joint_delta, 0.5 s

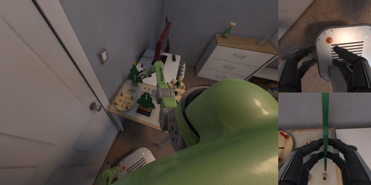R joints 33 29 29 33 71 -91 43, 691 -391 914, 58 43 -69, 59 -81 0, 0, tips 18 -6 145, 18 9 146, -18 8 146, -18 -6 146. L joints -3 -34 30 35 18 -34 87, 155 173 480, 5 -8 -100, -11 -99 8, 39, tips 18 28 147, 18 -28 147, -18 -28 147, -18 28 147. Torso joints 732. Base. Head -31 53. Camera 96 -40 1571, 51 -31 -80, -52 -86 0

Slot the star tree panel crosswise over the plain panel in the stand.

R517293657714426478753500t500532478i500455464m500457465r500543464 L500509493494500505497501i500500500m500500500r500500500 T502 B500500500 E501500
